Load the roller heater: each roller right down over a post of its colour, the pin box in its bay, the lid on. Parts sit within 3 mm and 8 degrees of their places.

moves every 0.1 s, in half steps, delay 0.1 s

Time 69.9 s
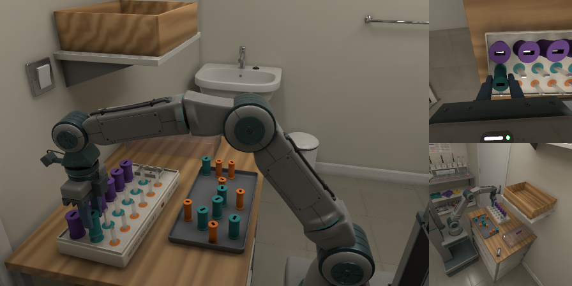C527 R429631402499600500521500598031e517564397

R500510500
hold
hold
R500502500500500500510
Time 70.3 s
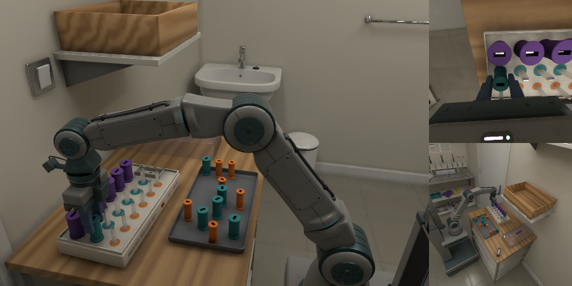C527 R429634402499600500521500598031e517564397

R500498500500500500508
R500478500
R500454500
R506430503
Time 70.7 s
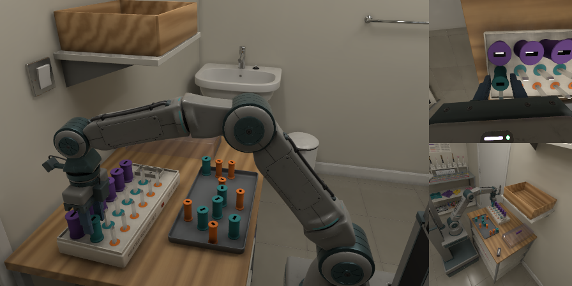C527 R429633402499600500521500598039e517564397

R515422505
R550440517
R582472528
R599500535500502500503
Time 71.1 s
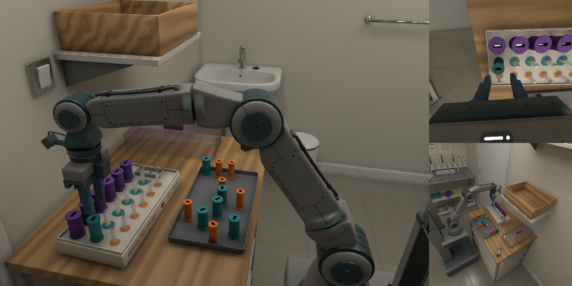C527 R434619403499600500521500598039e522560397

R600516533
R600526533500502498500
R599528535
R598530533500504498500
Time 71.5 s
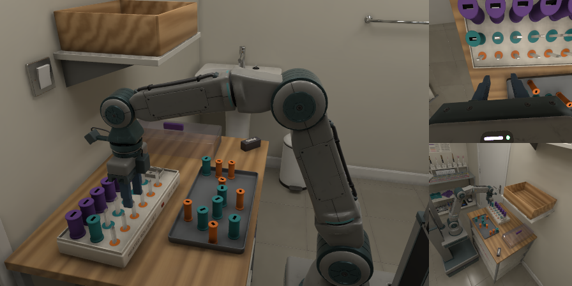C527 R455621411499600500522500597042e541551396

R598532533
R598532533500502500500
R595532534
R586528530500502500500
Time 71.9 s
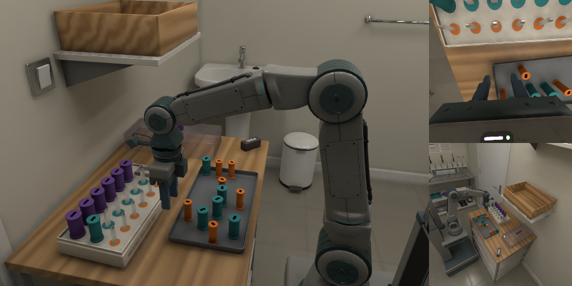C527 R475628418499600500524500597042e557546393

R573526524498502498500
R554522518500502498500
R534518513
R517508505
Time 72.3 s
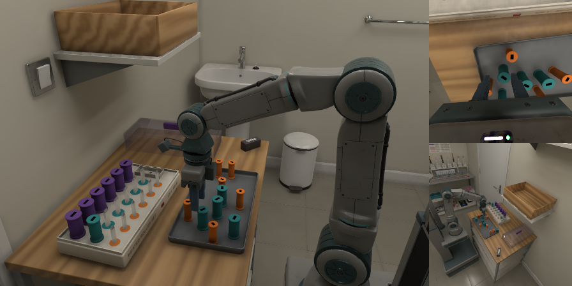C527 R491634424499600500525500597042e567545391

hold
hold
R500500500
R500502500
R500512500
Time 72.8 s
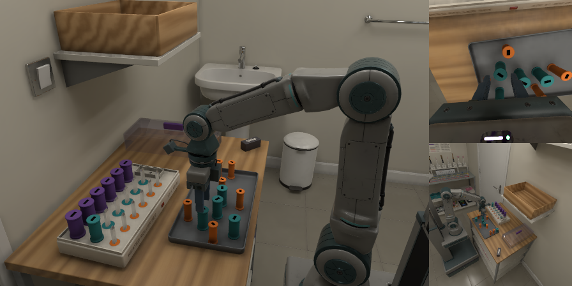C527 R493635424499600500526500597042e568545390

R500524500
R500536500
R500540500
R500534500
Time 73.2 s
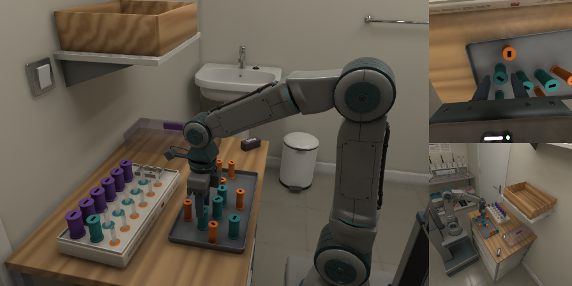C527 R493641424500600500526500597042e566545391

R500520500
R500508500
hold
hold
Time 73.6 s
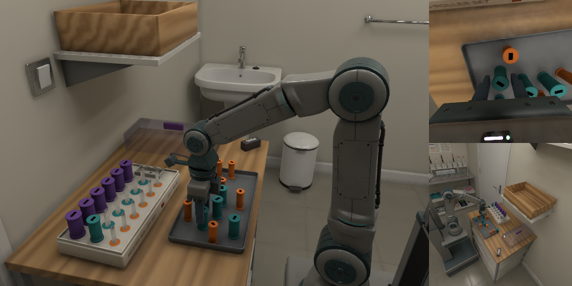C527 R493644424499600500526500597042e564545392

R500500500498502500484
hold
R500500500500500500500
hold
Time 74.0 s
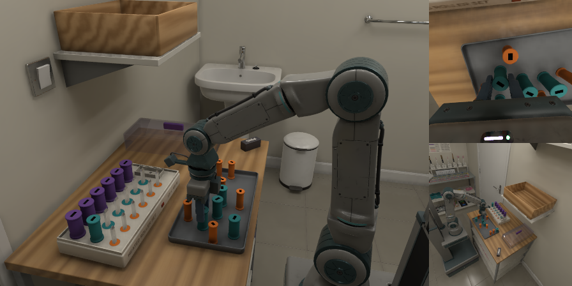C527 R493644424500600499527501596031e564545392

R500488500500500500494
R500468500
R493444497
R480428488
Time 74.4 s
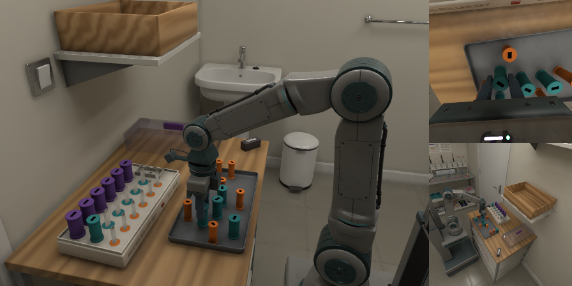C527 R493640424500600500526500596031e565545391

R455428479500494500500
R428440472500484500500
R404454470500474500500
R395466474500466500500
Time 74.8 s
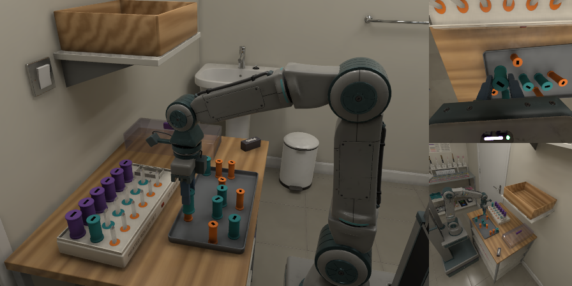C527 R481626419500600500519500598031e564545391

R392474480500464500500
R389478485500464500500
R388478489500462502500
R387480493500462502500
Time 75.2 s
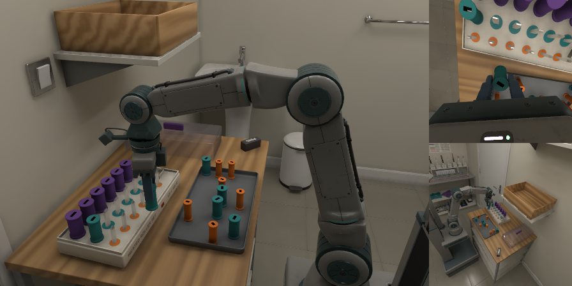C527 R458620415500600500493500600031e546549396

R395486497500464502500
R407496499500464502500e416546527
R429504499500466502500e434542524
R453512501500472502500e457530514
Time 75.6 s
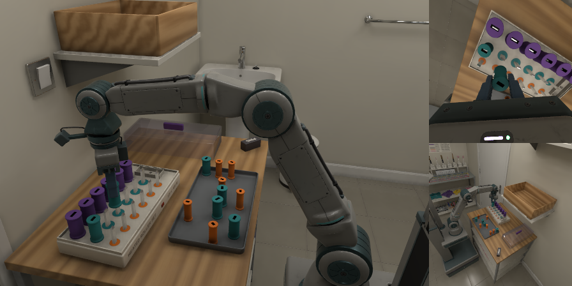C527 R437618414500600500466500594031e527558401

R476514500500482500500e477516506
R492508500
hold
hold
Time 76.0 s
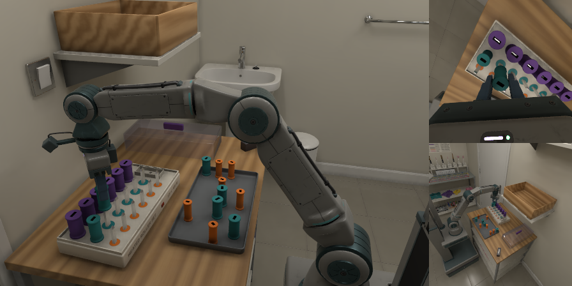C527 R433620414500600500456500590031e520562404

R500498500
R500500500
R500504500
R500512500
R500518500
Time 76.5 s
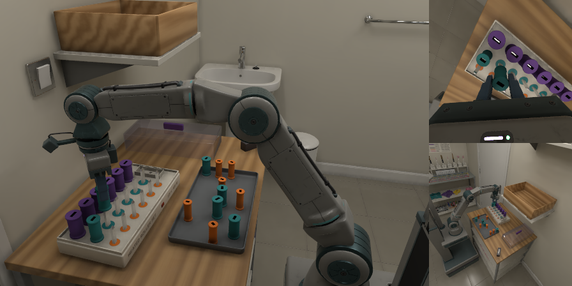C527 R433620414500600500456500590031e520562404

R500526500
R500534500
R500540500
R500542500
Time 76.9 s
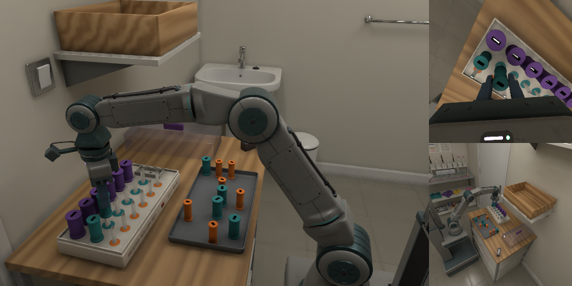C527 R433627414500600500456500590031e520563404

R502538500
R502528500
R500516500
hold
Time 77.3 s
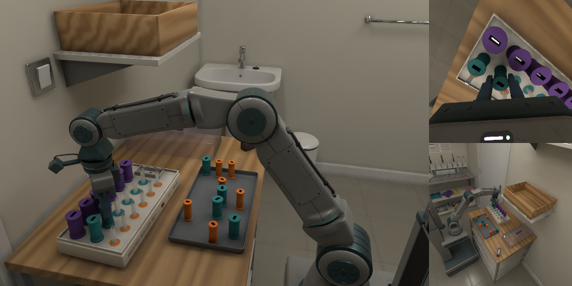C527 R433634414500600500456500590031e520563404

hold
R500502500500500500510
R500498500500500500509
R500478500
R504456501
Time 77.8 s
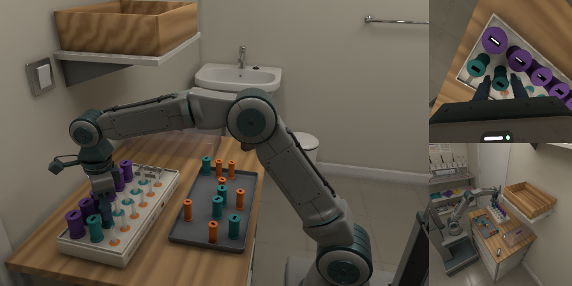C527 R433634414500600500457500590040e519563404

R516444503
R533446508
R565468512
R591496513
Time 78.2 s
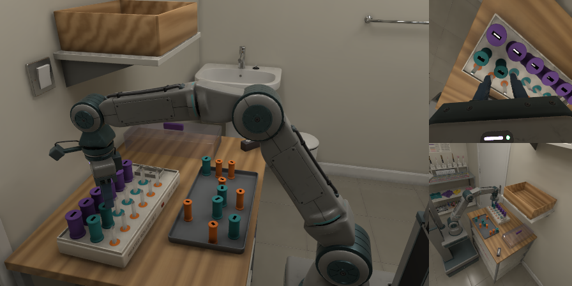C527 R436624415500600500456500590040e523560403

R604512511
R604514507500498500500
R605514505
R605514503
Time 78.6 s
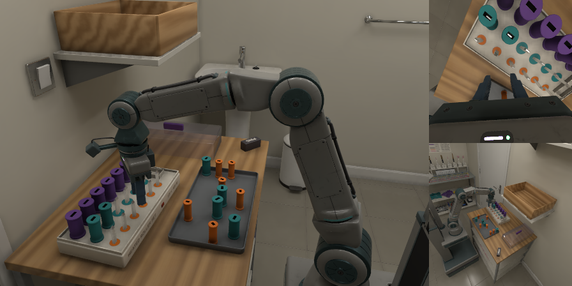C527 R456625418499600500456500590040e541551400

R604516501
R604516499
R604514497
R605514495
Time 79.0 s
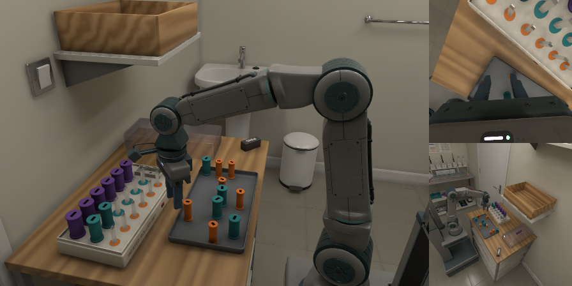C527 R478628418499600500456500590040e560545393

R603516495
R601516494500498500500
R591516495
R578514494
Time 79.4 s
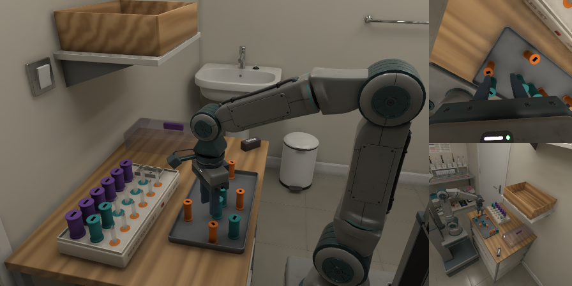C527 R500632417499600500455499589040e577544384

R556514496
R537512499
R518506499
hold
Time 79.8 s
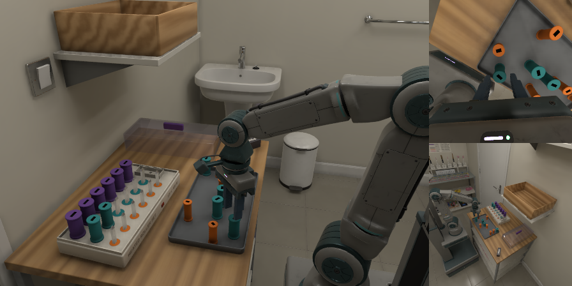C527 R513635416499600500455499589040e587545378

R500500500
hold
hold
hold
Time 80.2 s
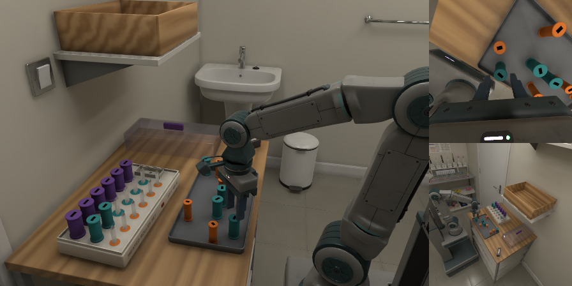C527 R513635416499600500455500589040e587545378

R500512500
R500524500
R500536500
R500540500
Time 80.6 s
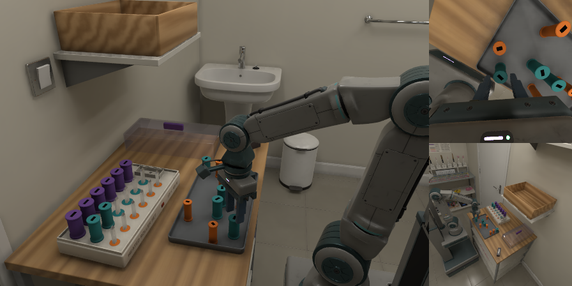C527 R513638416499600500455500589040e586545379

R500532500
R500520500
R500508500
hold
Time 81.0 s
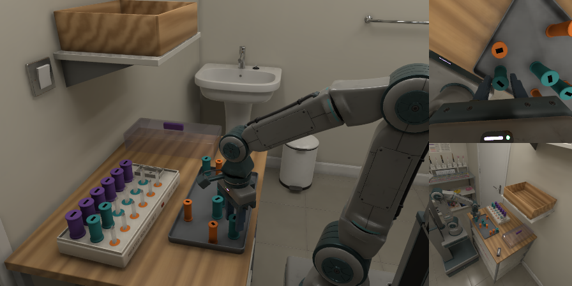C527 R513644416499600500455500589040e583545381

hold
R500500500500500498487
hold
hold
hold
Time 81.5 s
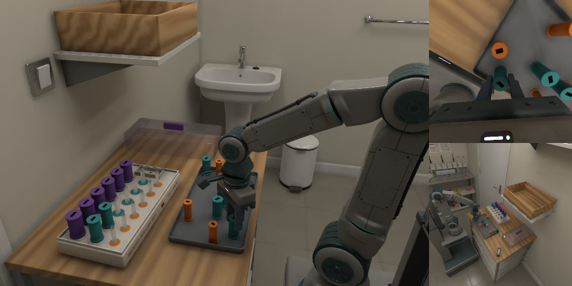C527 R513644416500600500455500589031e583545381

R500488500500500500494
R500468500
R498442502
R491422502
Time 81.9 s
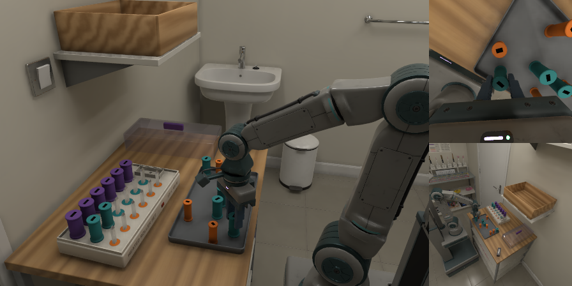C527 R513641416500600500455500589031e584545380

R468420508500498500500
R438432515
R410452522498496500500
R398468524500494500500
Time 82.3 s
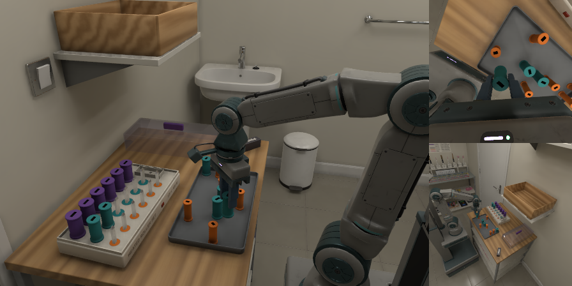C527 R507626418500600500454499589031e584545381

R394480525500494500500
R392486522500494502500
R392490522500494502500
R392490522
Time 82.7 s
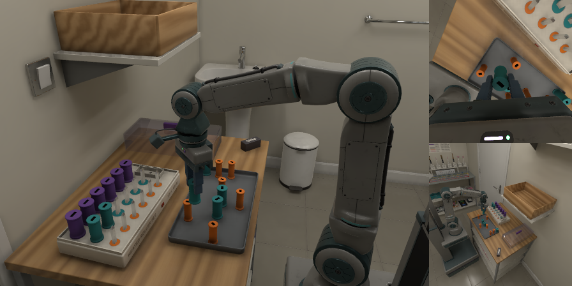C527 R485620423500600500450500587031e565545391

R392488520500496502500
R392488520500494502500
R393490517502494502500
R392494514502494500500e407544542
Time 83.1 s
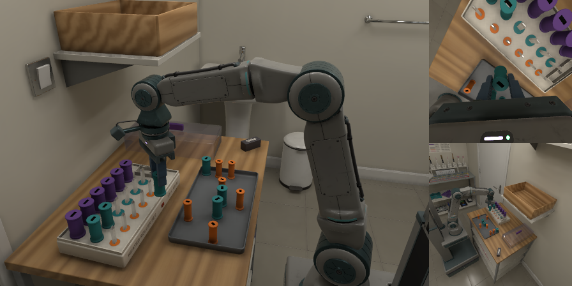C527 R462618427500600499447500585031e546549400

R399498507500494500500
R410504501500494502500
R434510492500494502500
R462516485
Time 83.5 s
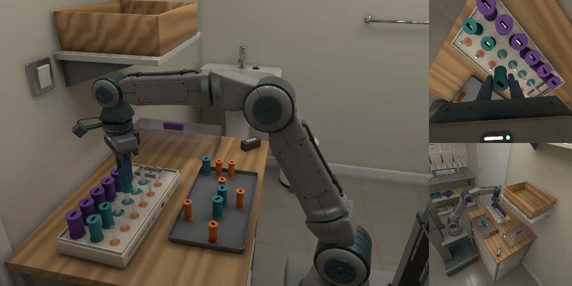C527 R441617429500600500444500583031e527559407

R486516487500498500500
hold
hold
hold
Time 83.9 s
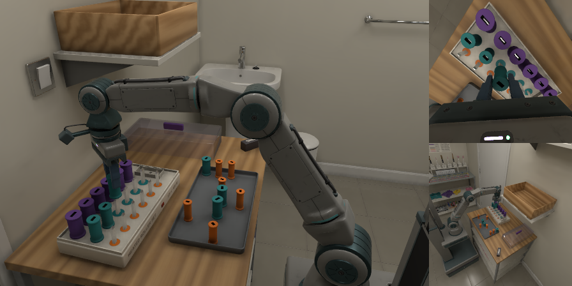C527 R436620426500600500442500581031e522562407

R500500500
hold
R500502500
R500506500
R500514500
R500522500500502502500
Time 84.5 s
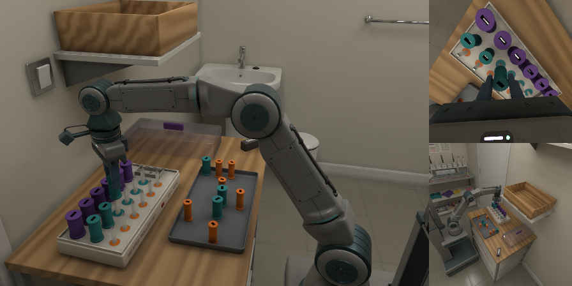C527 R436621426500600500442500581031e522562407

R500532500
R500538500
R500542500
R500540500
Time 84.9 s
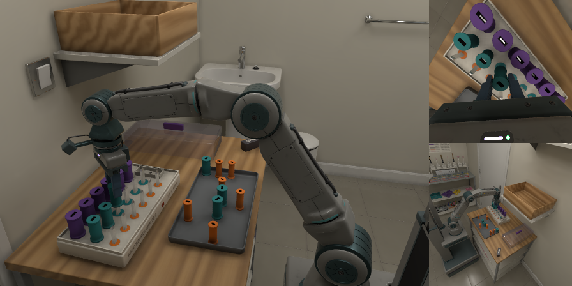C527 R436628426499600500443500582031e522562408

R502532500
R500522500
R500510500
R500502500
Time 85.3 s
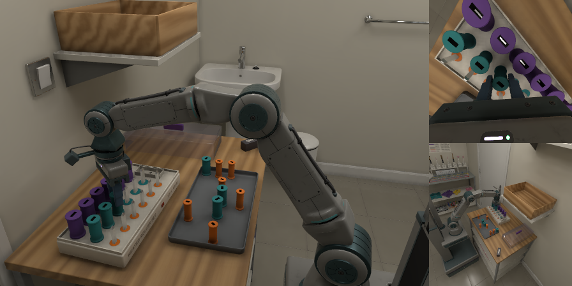C527 R436634426499600500443500582031e522562408

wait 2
R500502500500500500510
R500498500500500500509
R500478500
R502454502
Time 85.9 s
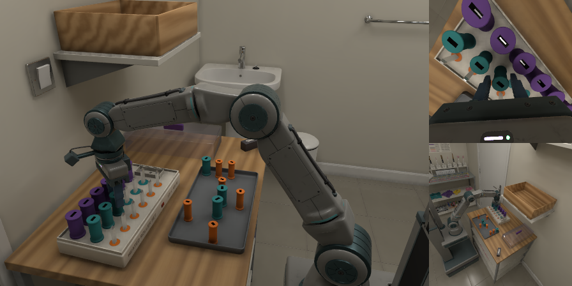C527 R436633426499600500443500582040e522562408

R512438512
R529436528
R557456545500498500500
R581482558500496500500
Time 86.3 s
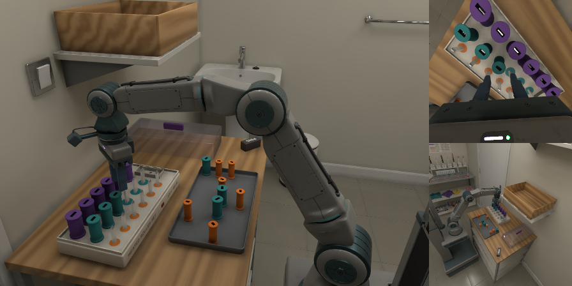C527 R442621432499600500442499582040e528559408

R597506557500494498500
R603518548500492498500
R605524538500492500500
R606524532500492500500
